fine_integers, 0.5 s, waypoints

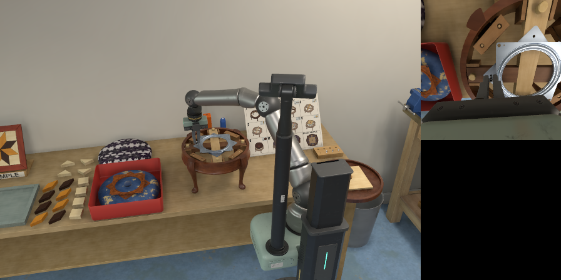R 494 383 221, 0 0 -100, -1 -100 0, 8. Base. Camera -1092 526 1224, 84 -11 -53, -16 -99 -5
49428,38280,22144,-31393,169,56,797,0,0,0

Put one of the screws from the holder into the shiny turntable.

49425,38245,21293,-31358,415,101,0,9,41,0
